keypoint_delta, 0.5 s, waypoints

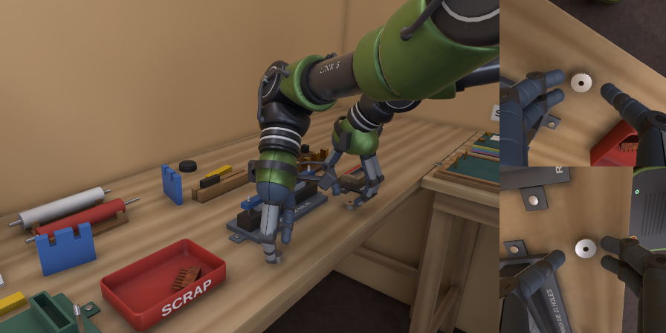R 198 337 699, 0 100 0, 73 0 -68, 37, tips 0 -28 145, 12 27 147, -12 27 147. L 40 336 518, 0 100 -1, -29 0 -96, 38, tips 0 28 146, 12 -27 147, -12 -27 147. Base. Camera 368, 0 37 93, 100 0 0

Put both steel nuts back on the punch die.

R501515500496500502502500496t500499500i500501500m500501500 L501515499498499496501499505t500500500i500500500m500500500 B500500500
